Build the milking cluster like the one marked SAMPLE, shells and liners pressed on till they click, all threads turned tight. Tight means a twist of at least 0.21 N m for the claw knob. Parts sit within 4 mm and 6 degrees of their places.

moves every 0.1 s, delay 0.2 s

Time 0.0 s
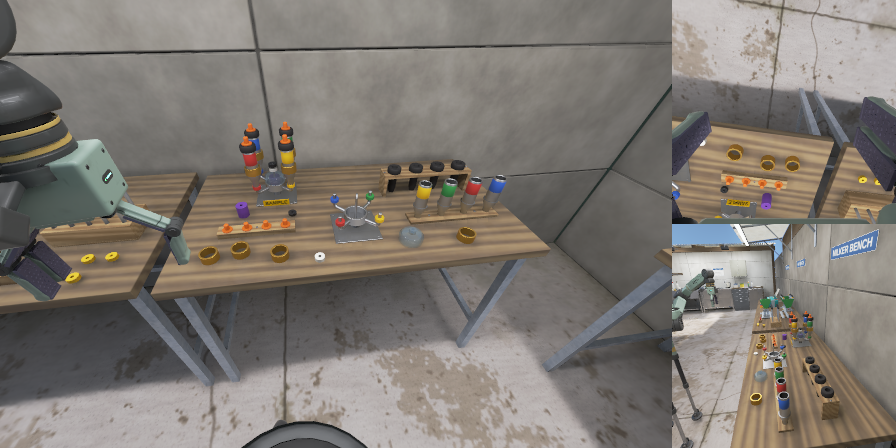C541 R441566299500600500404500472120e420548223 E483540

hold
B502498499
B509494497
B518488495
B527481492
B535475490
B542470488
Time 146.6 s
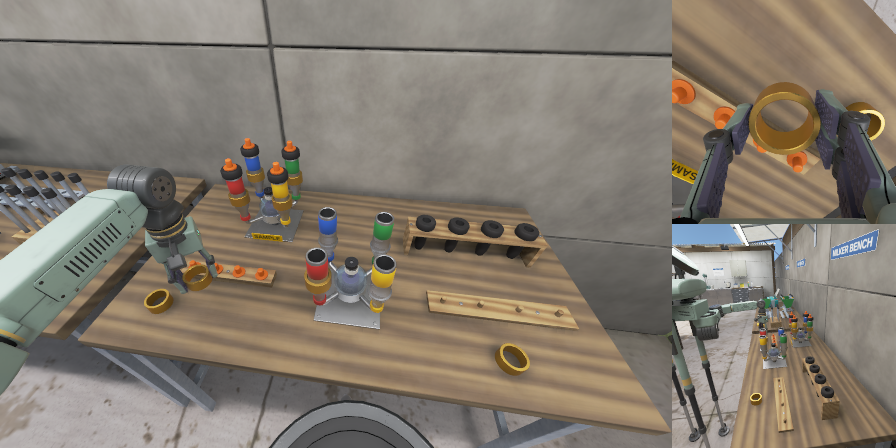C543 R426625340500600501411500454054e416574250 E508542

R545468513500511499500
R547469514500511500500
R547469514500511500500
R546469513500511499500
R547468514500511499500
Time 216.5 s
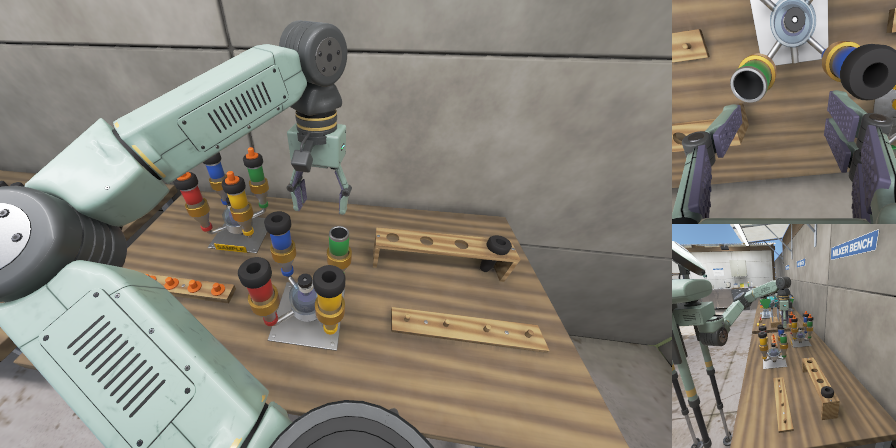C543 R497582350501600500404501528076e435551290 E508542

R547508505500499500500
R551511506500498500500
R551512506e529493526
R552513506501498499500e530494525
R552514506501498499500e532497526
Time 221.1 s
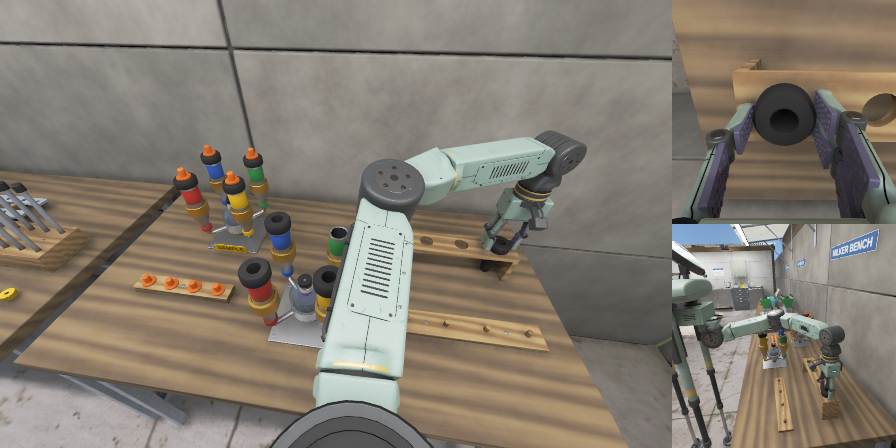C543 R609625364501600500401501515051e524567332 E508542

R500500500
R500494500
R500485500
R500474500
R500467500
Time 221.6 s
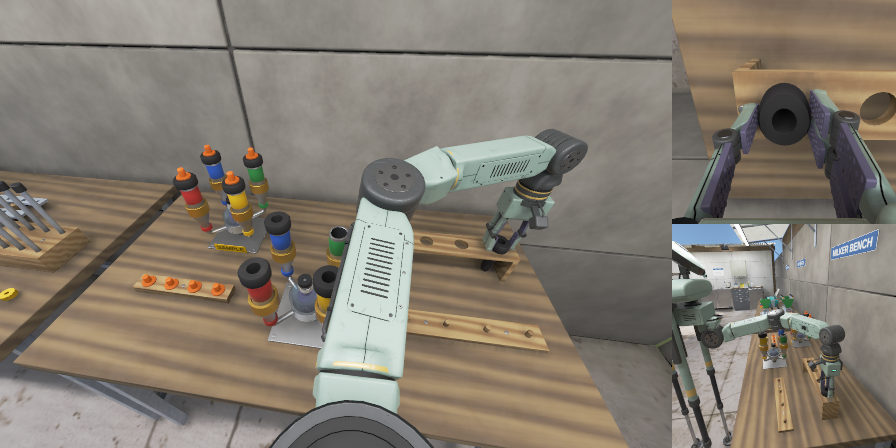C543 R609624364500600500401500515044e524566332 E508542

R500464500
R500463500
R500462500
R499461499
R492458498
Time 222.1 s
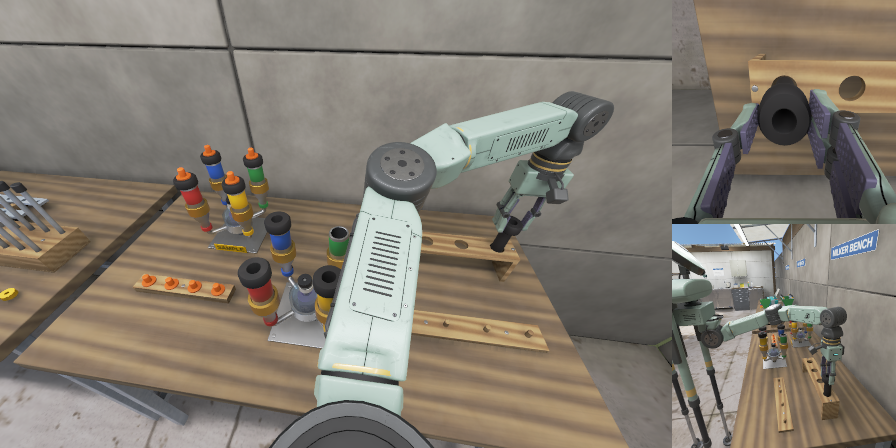C543 R609606364501600500401501515044e526559330 E508542

R483456496
R470458495
R461462492
R454470491
R450475490e452481494
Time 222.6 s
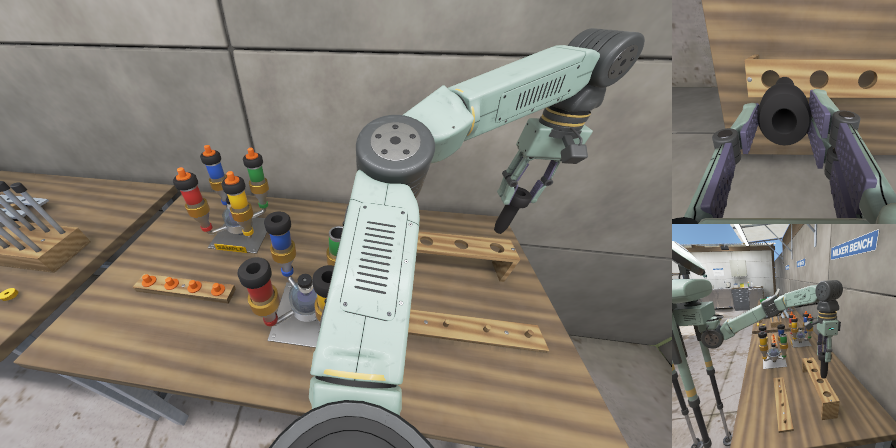C543 R600584362501600500401501514044e522549327 E508542

R448480490
R446483489
R446487489
R444489489
R445491489
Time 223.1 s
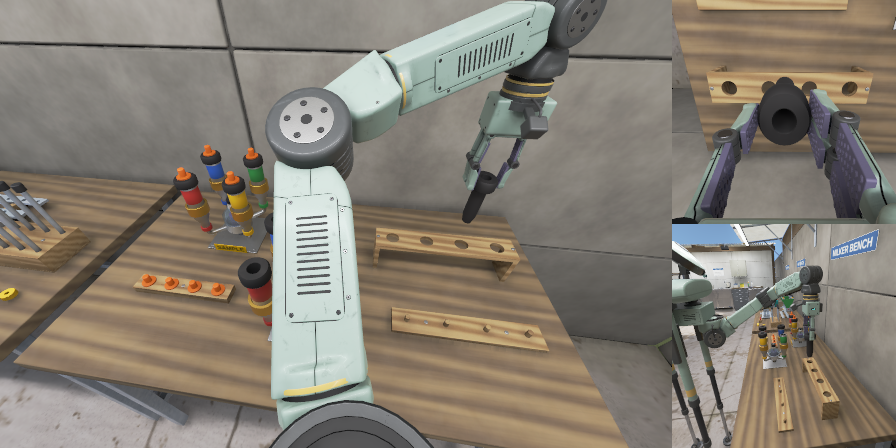C543 R574572357501600501401501515044e497540324 E508542

R444492489
R445493489
R444493489
R444494489e457503475
R444495489
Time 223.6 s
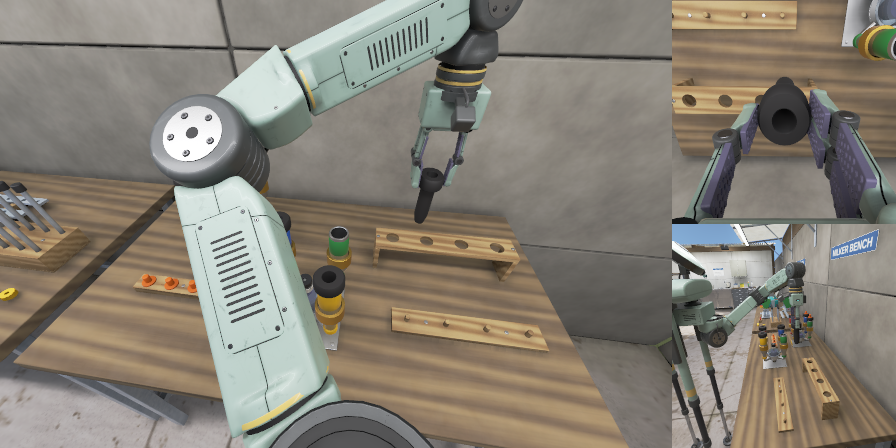C543 R544567351501600500401501515044e471540315 E508542

R445495489500500501500
R447497490
R454500491
R462503493
R475505495
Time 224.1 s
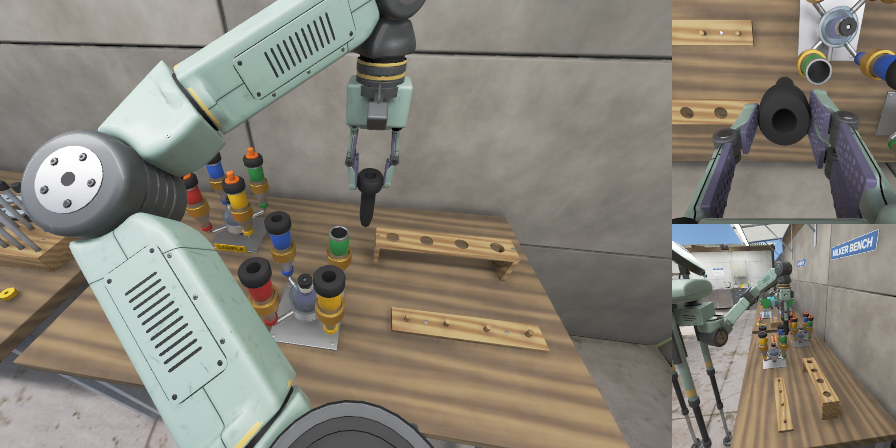C543 R516565345501600501401501515044e449543302 E508542

R487506498
R495504499
hold
hold
hold
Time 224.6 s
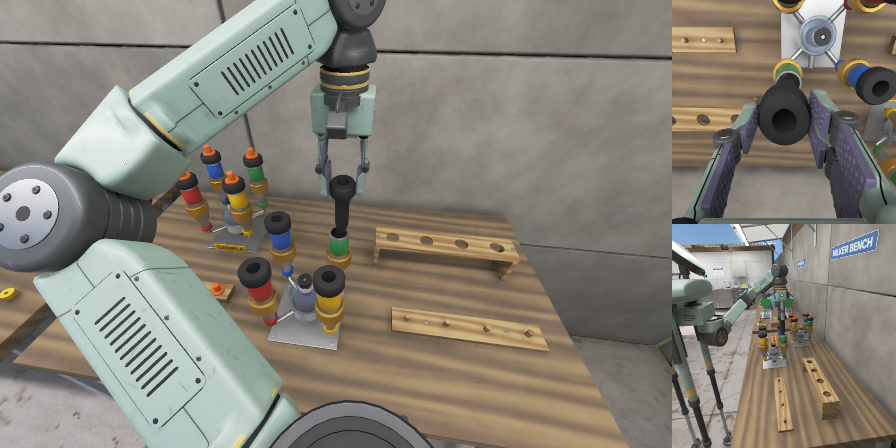C543 R507567343501600501401500515044e441548297 E508542

R498502502e499495495
R496504504e498492492
R496506503e498493492
R498509501e498496493
R500512500e497500496
R500513500
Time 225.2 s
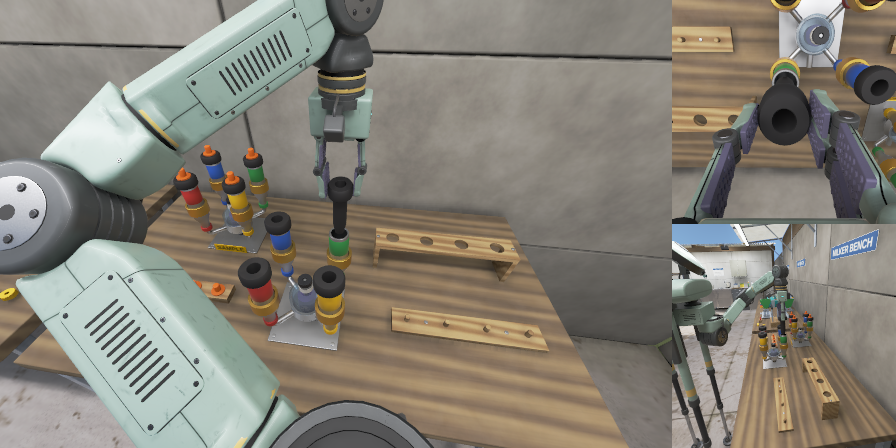C543 R506568344500600500401500515044e441546294 E508542

R500521501
R499530500
R500532500
R500531500
R500526500
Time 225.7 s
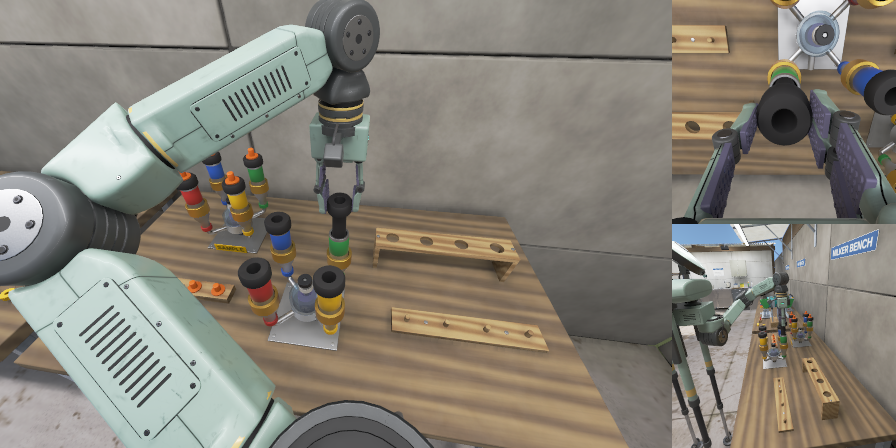C543 R505579344500600500401500515045e438549293 E508542

R500521500
R500515500
R500512500
R500510500
R500512500
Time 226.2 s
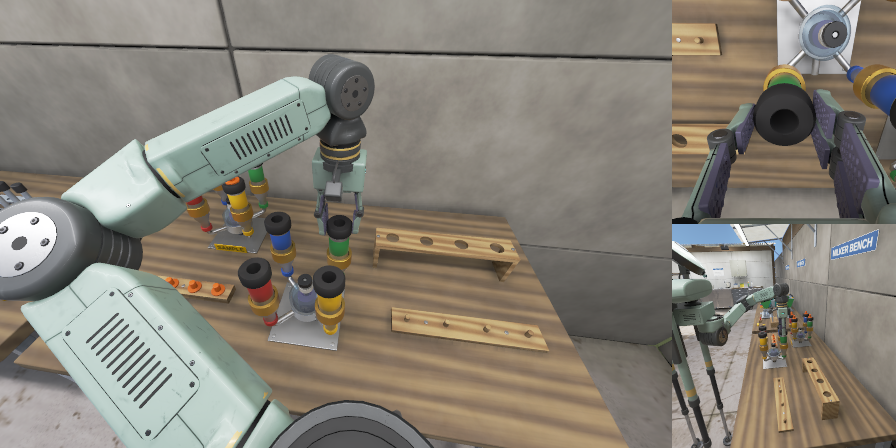C543 R505592345500600500401500515050e435556294 E508542

R500515500e499503499
R500516500
R500516500
R500515500498500500500
R500510500
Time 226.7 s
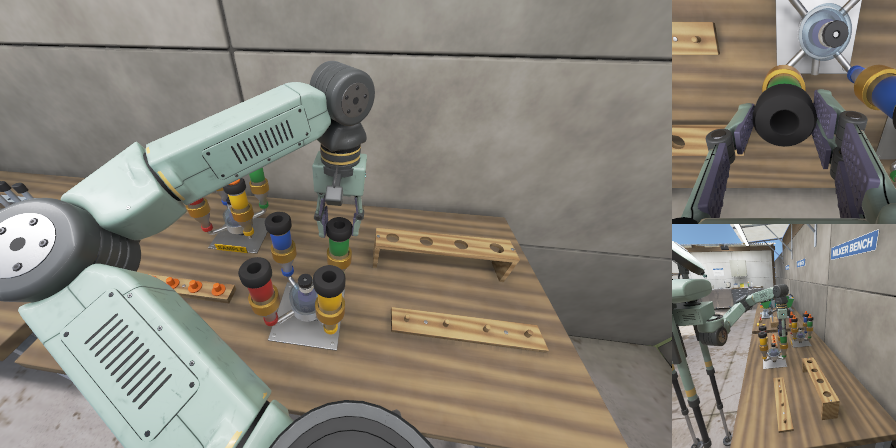C543 R505593345500600502401500514052e435556294 E508542

R500506500
R500501500
R500498500
R500497500
hold
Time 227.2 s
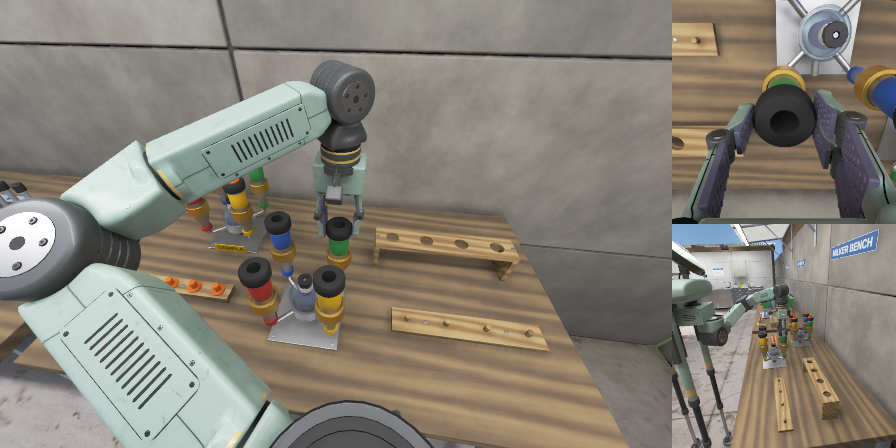C543 R505593345500600501401500514052e435556293 E508542

hold
R500500500500500500500
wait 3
R500500500500500500524
hold
hold
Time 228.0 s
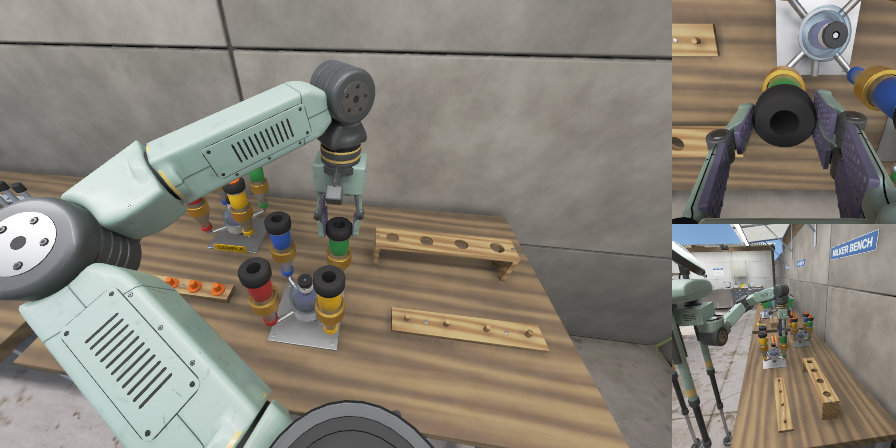C543 R505593344500600500401500514052e435556293 E508542

hold
hold
hold
R500497500
R499489499
